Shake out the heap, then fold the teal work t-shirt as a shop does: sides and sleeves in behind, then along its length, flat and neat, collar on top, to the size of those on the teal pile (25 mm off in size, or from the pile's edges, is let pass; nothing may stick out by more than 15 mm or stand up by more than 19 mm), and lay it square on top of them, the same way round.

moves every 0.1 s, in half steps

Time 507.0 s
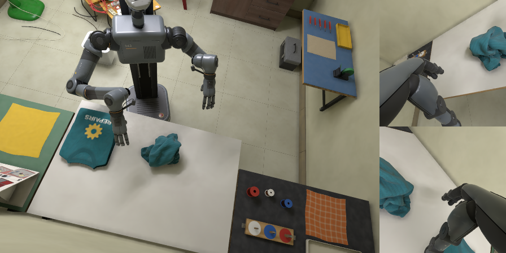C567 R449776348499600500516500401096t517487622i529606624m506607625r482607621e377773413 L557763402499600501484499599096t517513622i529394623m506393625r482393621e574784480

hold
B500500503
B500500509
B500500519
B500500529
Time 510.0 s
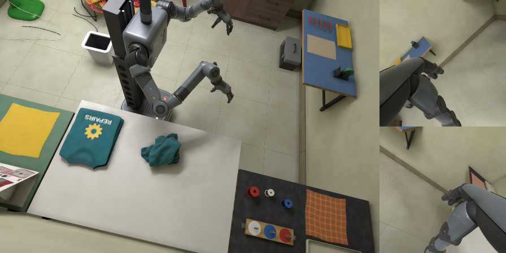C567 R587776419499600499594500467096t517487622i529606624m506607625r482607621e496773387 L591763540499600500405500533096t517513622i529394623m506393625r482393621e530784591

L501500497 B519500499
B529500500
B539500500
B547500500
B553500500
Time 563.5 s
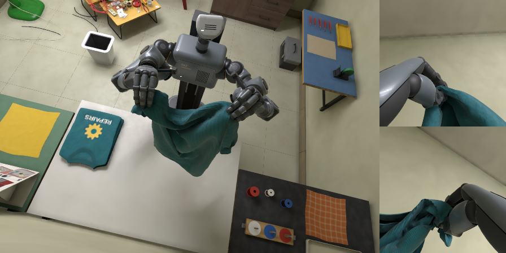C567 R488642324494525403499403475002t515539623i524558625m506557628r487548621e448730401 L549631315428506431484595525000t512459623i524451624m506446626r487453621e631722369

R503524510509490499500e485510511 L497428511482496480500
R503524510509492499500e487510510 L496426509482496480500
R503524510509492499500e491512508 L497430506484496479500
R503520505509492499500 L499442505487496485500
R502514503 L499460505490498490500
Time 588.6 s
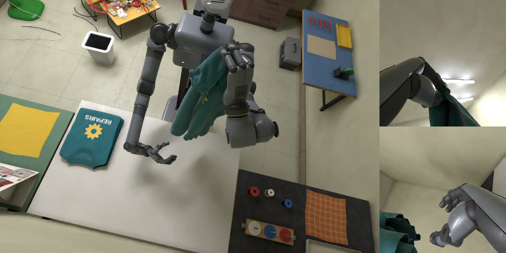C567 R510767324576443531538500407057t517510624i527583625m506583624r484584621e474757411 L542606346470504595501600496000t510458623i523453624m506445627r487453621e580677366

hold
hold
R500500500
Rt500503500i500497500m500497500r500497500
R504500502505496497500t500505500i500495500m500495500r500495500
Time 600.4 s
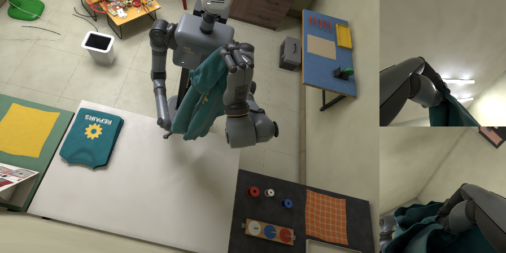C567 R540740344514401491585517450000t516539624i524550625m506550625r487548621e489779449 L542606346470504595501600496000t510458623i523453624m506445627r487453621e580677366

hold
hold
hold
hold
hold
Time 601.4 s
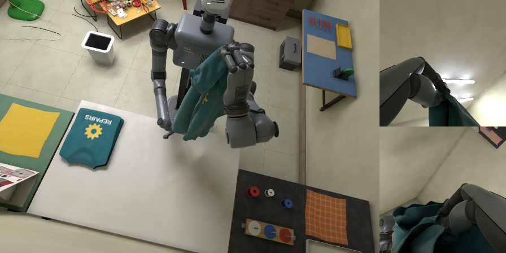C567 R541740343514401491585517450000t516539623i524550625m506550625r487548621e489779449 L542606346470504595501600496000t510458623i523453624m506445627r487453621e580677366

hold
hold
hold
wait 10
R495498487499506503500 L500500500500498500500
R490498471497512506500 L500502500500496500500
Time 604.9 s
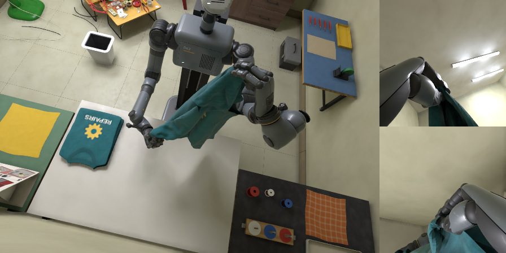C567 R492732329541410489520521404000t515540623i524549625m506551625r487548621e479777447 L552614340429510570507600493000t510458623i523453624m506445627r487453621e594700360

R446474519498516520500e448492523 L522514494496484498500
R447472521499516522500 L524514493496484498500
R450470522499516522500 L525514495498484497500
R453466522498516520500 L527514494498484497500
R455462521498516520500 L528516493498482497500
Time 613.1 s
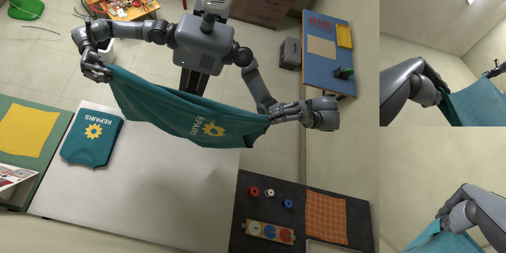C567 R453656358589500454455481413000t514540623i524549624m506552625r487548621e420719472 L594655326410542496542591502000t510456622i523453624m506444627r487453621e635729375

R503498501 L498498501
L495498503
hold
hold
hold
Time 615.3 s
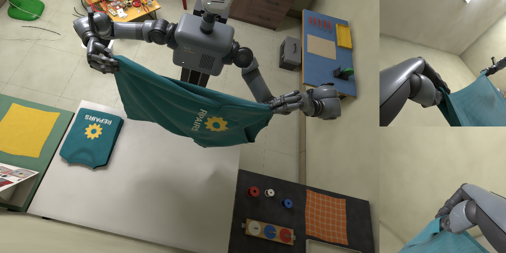C567 R457656368591504459460486409000t514541623i524549624m506552625r487548621e421723474 L597656337411545495545589503000t510456622i523453624m506444627r487453621e638732379

R514502545509490504500 L517502546500498496500
R515502542509490504500 L514502545500500496500
R515502542508490502500 L514502545501500495500
R515502542508488502500e503506505 L513502543501500495500
R514504540509488504500 L513502543500500496500
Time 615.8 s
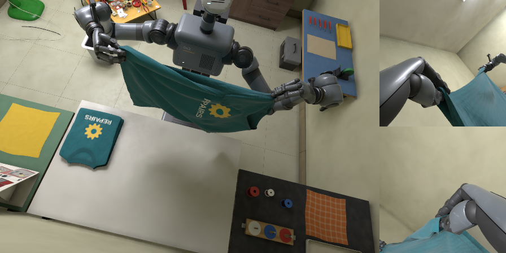C567 R462657382595510470470494405000t514541623i524549624m506552625r487548621e423727476 L602656350413550494549587504000t510456622i523453624m506444628r487453621e642735383

R512504537509490504500 L514504540500498496500
R511504535508490502500 L513506539500498496500
R511506535508490502500 L513506539501500495500
R512508537506490506500 L512508537501500495500
R512512537504490507500 L512512537500500496500
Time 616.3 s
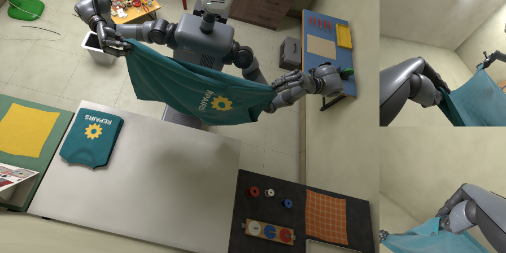C567 R465658391597514478478499402000t514541623i524549625m506552625r487548621e423729476 L605658360415553493553585505000t510456622i523453624m506444628r487453621e645737387

R512520537501490506500 L511520540500500496500
R512530537501490506500 L512530537501498495500
R512536532502490508500 L510536533
R509538527502490508500 L508538530500500496500
R506538519502490508500 L507540521500500496500t513463478
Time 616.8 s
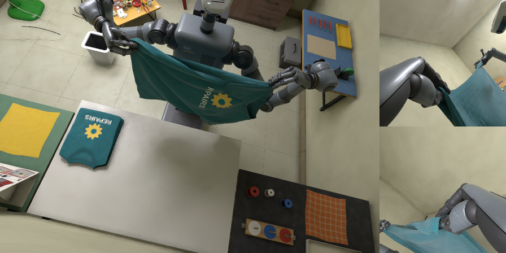C567 R468667401597520487487500401000t514541623i524549625m506552625r487548621e427737477 L608667370417556492556583506000t510456622i523453624m506444628r487453621e644744392

R504540511502492508500 L505540513501500495500
R501540506500494507500e512518514 L501540506501500495500
R500540504500496507500e512518514 L500538504500500496500
R500540504501498509500 L502540503500500496500
R499540503501498509500 L502542503500500496500
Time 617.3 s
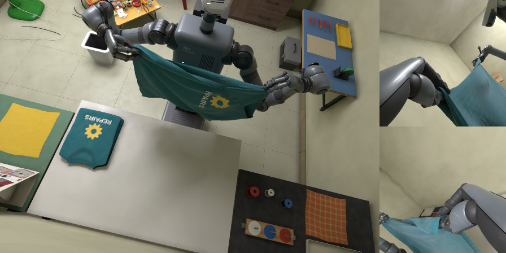C567 R469680403596527492492500400000t514541623i524549625m506552625r487548621e431743480 L608679372420559492559580506000t509456622i523453624m506443628r487453621e642752397

R499542503501498506500 L502544503500500496500
R501544502501498506500 L501544502501500495500
R501546502501496509500 L499546503501500495500
R499548503501496509500 L501546502500500496500e490526531
R499550503502498508500 L501548502500500496500i498522488e500524544
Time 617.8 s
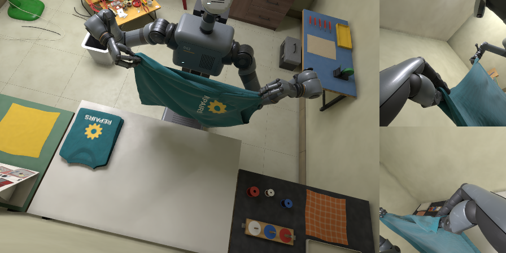C567 R469691403594533494494500400000t514541623i524549624m506552625r487548621e436750483 L608691373422562492562578506000t509456622i523454624m506443628r487453621e638760403

R500548500501498506500 L501548502500500496500e508522551
R500538500500498507500 L501538502e510516545
R500526500 L500526500501500497500e507508533
R500512500 L500514500e504502516
R498504501 Le503500505
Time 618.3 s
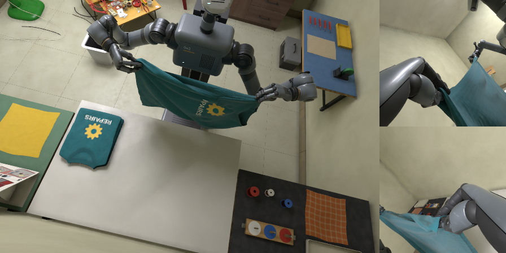C567 R469700404593537495495500400000t514541623i524549625m506552625r487548621e440753486 L609700373424564493564577506000t509456622i523454624m506443628r487453621e639764414

R498500501
hold
hold
hold
hold
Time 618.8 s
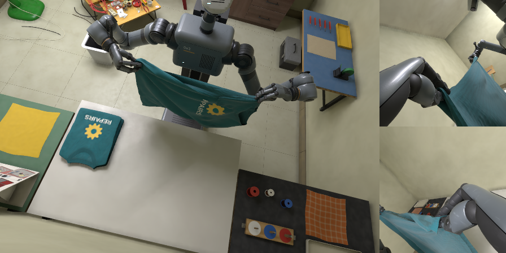C567 R469700404593537495495500400000t514541623i524549625m506552625r487548621e440753487 L609700373424564493564577506000t509456622i523454624m506443628r487453621e640764414

hold
hold
hold
hold
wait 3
R500502500 L502502499
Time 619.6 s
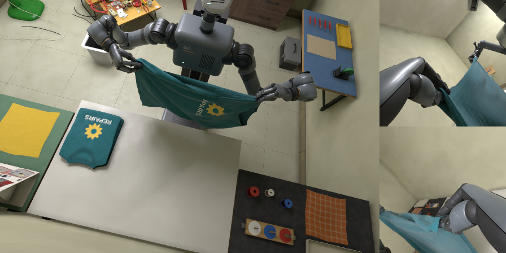C567 R469700404593537495495500400000t514541623i524549625m506552625r487548621e440753487 L608700373424564493564577506000t509456622i523454624m506443628r487453621e640764414

R500512500e497510499 L502512499e502512499
R498528501e496526500 L500526500e502528499
R498540501e497538499 L500540500e502540499
R500548500e503544501 L500548500e498546504
R500550500e505546501 L500550500e496546505
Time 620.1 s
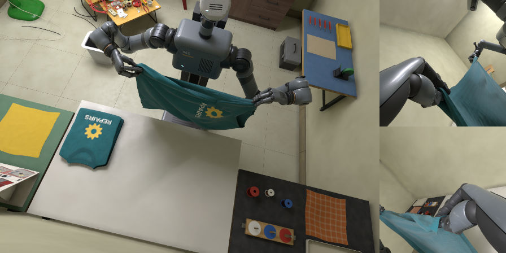C567 R469709404593537495495500400000t514541623i524549625m506552625r487548621e441762487 L608709373424564493564577506000t509456622i523454624m506443628r487453621e639772414

R498544501e501542502 L501544502e498542501
R498544501e500540500 L503542501e500542500
R500542500e499540498 L502540499e500540500
R500538500e497538499 L500540500e502538499
R500538500e497538499 L500540500e502540499
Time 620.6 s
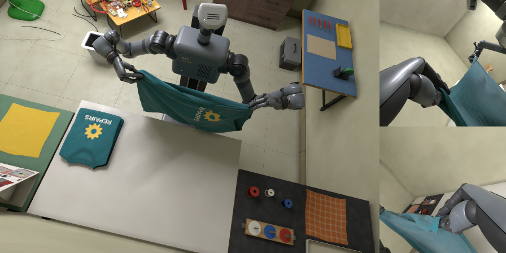C567 R469722404593537495495500400000t514541623i524549625m506552625r487548621e441773487 L608722373424564493564577506000t509456622i523454624m506443628r487453621e639784414

R498540501e496540498 L501540502e502540499
R498542501e499542498 L501540502e502540499
R500540500e497540499 L500538500e502540499
R500532500e493534495 L502532499e506536494
R500518500e490524494 L502520499e508524493
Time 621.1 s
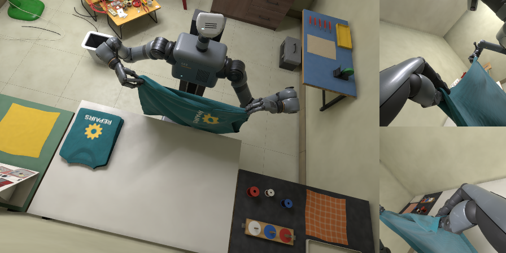C567 R469733404593537495495500400000t514541623i524549625m506552625r487548621e441785487 L609732373424564493564577506000t509456622i523454624m506443628r487453621e639795414

hold
R498500501
hold
hold
hold
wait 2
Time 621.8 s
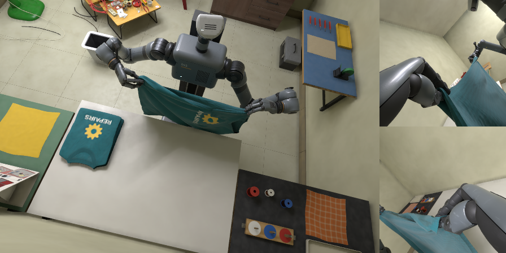C567 R469733403593537495495500400000t514541623i524549625m506552625r487548621e440786487 L609733373424564493564577506000t509456622i523454624m506443628r487453621e640796414

hold
R498512497501502502500 L500510496
R497524490501504502500 L498522489
R496534484499506503500 L497532483501498497500e500508523
R495540480500506504500 L496540477e509506536
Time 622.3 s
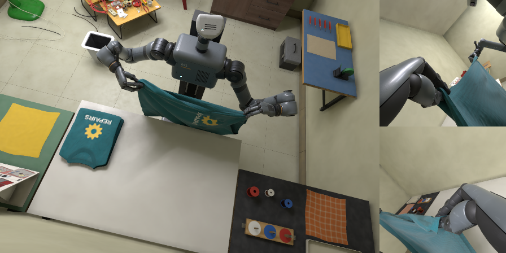C567 R468739401592538492492500400000t514541623i524549625m506552625r487548621e442787488 L608738370424565492565576507000t509456622i523454624m506443628r487453621e639798416

R494542478500508504500 L495542475501498497500e503508529
R492540474500508504500 L496540472e493510516
R491538473500508504500 L495538471499498498500e499504519
R491540473502508503500 L495538471501496497500e512498525
R493536472500508504500 L495536471e508500518
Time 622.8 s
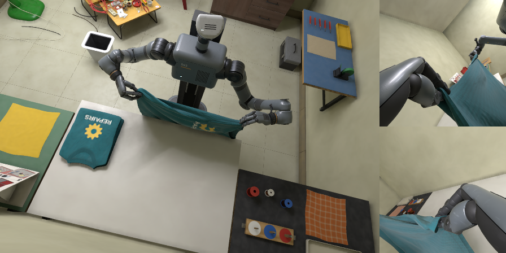C567 R467749394590541487486500401000t514541623i524549625m506552625r487548621e446789491 L606748363425566492566575508000t509456622i523454624m506443628r487453621e640799423

R493534472500510504500 L496534470499498498500
R493532467500510504500 L494532466498498497500
R492532466502508503500 L492532466
R492532466501508502500 L492532463501496497500
R492532466499510503500 L492532463
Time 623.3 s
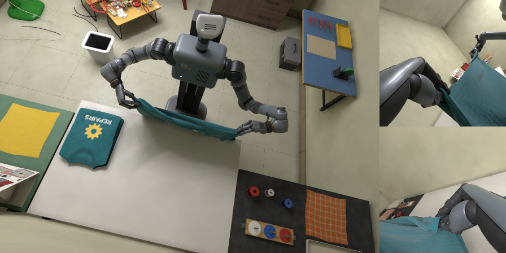C567 R465759384588543479477500403000t514541623i524549625m506552625r487548621e446789491 L604759353427568490567574510000t509456622i523454624m506443628r487453621e638800422

R491530464500510504500 L491530461501498497500
R491528461502508503500 L492528458
R489526458501508502500 L492526458499498498500
R489524458499510503500 L492524458499496498500
R489522460500510504500 L491520457
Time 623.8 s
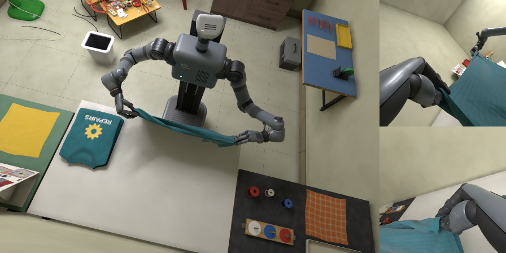C567 R462766373585546473470500405000t514541623i524549624m506552625r487548621e444789488 L602766343428569489568573510000t509455621i523454623m506443628r487453621e636800417

R490518459502510503500 L491518457501498497500
R489516458501508502500 L491514457501496497500
R489514458501508502500 L491512457
R489512458499508503500 L491512457499496498500
R489510458499508503500 L491510457499494498500t514464479
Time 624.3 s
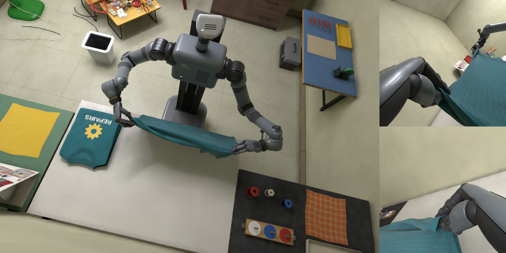C567 R460771362582548468463500407000t514541623i524549624m506552625r487548621e441789481 L599770331429570488569572512000t508455621i523455623m506443628r487453621e635798410

R489510458502508503500 L491510457500494500500
R489510458502508503500 L491510457500494500500
R490510455501508502500 L490508455
R490508455501508502500 L490508455499496498500
R489508456501508502500 L490508455500494500500
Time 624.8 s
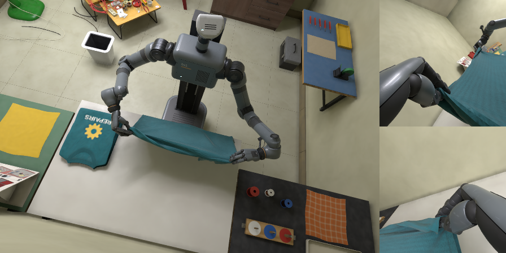C567 R457774349578550463457501410000t514541623i524549624m506552625r487548621e438788472 L596773318430570485569571515000t508454621i523455623m506442628r487453621e633795403

R489508456501508502500 L492508454500494500500
R490506455499508503500 L491506452499496498500
R489506453499508503500 L491506452499494498500
R489506453501508502500 L489506453
R489506453501508502500 L489504453500496500500
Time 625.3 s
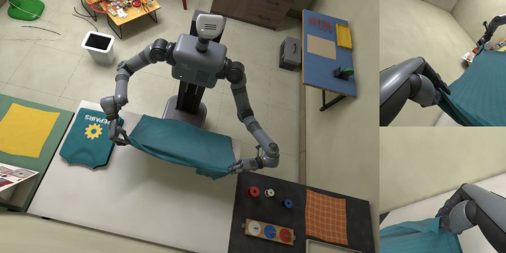C567 R454776336575551458451500413000t514541623i524549624m506552625r487548621e437788461 L593776305431571483568571518000t508454621i523455623m506442629r487453621e630791395

R488504451501508502500 L490504450500494500500
R488502451501508502500 L490504450500494500500
R488502451501508502500 L490502450499496498500
R489502453499508503500 L491500452499494498500
R491500464499506503500 L492498463
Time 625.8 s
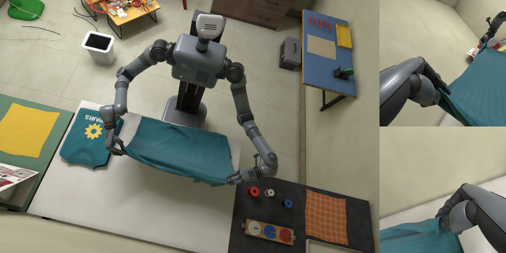C567 R451777321571553453445500417000t514541623i524549624m506552625r487548621e437787449 L590777290432571480568571521000t508453621i523455623m506442628r487453621e627785385

R493500476501504502500 L495498475
R496498489 L497498488
hold
hold
hold
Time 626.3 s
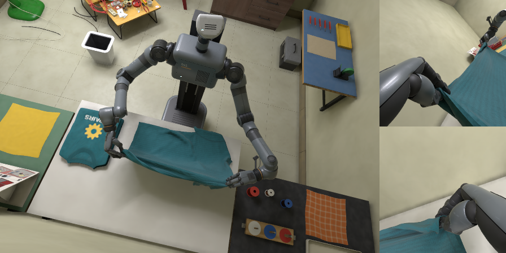C567 R450777319570553452444500417000t514541623i524549624m506552625r487548621e438786446 L589777288433571479568570521000t508453621i523455623m506442628r487453621e626783383

hold
R500500500
hold
hold
hold
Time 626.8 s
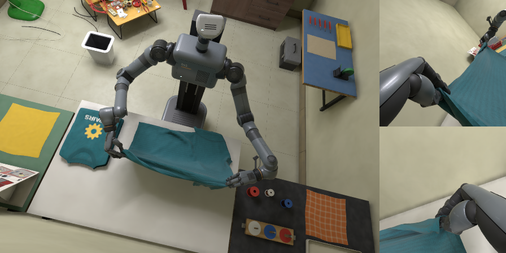C567 R450777319570553452444500417000t514541623i524549624m506552625r487548621e438786446 L589777288433571479568570521000t507453621i523456623m506442628r487453621e626783383

hold
hold
hold
hold
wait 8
B508500500
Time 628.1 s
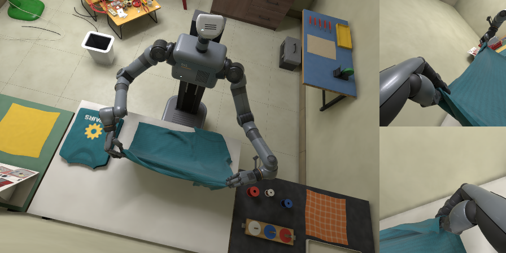C567 R450777319570553452444500417000t514541623i524549624m506552625r487548621e438786446 L589777288433571479568570521000t507453621i523456623m506442628r487453621e626783383

B523500500
B538500500
B546500500
B547500500
B539500500
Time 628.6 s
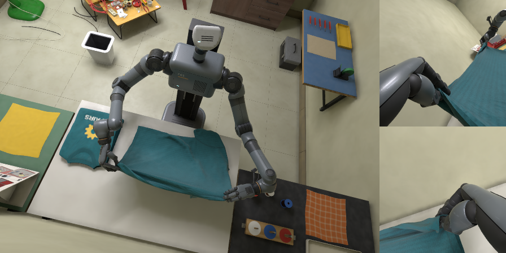C567 R446778302570553452444500417000t514541623i524549624m506552625r487548621e433786427 L585777271433571480568570521000t507453621i523456623m506442628r487453621e621783364

B525500500
hold
hold
hold
hold
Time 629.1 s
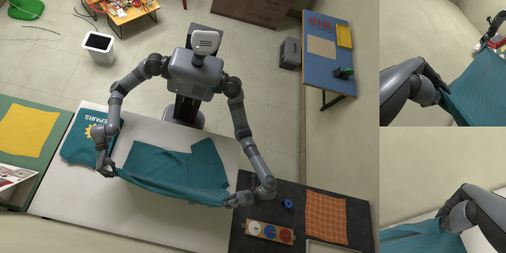C567 R444777294570553452444500417000t514541623i524549624m506552625r487548621e432786421 L583776263433571479568570521000t507453621i523456623m506442628r487453621e620783358

hold
hold
hold
L502496503
hold
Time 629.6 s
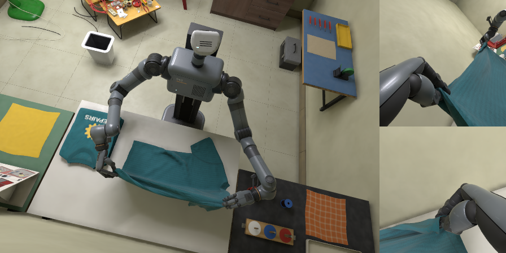C567 R444777294570553452444500417000t514541623i524549624m506552625r487548621e432786421 L583777263433571479568570521000t507453621i523456623m506442628r487453621e620783358

hold
hold
hold
hold
hold
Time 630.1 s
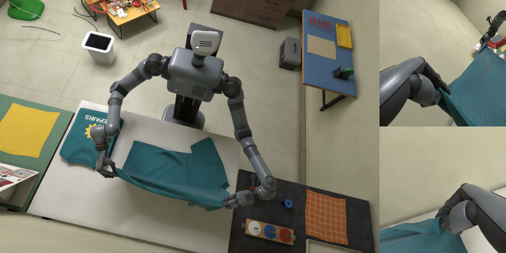C567 R444777294570553452444500417000t514541623i524549624m506552625r487548621e432786421 L583777263433571479568570521000t507453621i523456623m506442628r487453621e620783358

R500500500
hold
hold
hold
hold
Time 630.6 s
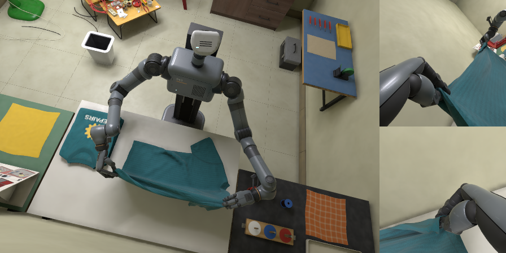C567 R444777294570553452444500417000t514541623i524549624m506552625r487548621e432786421 L583777263433571479568570521000t507453621i523456623m506442628r487453621e620783358

hold
hold
hold
hold
hold
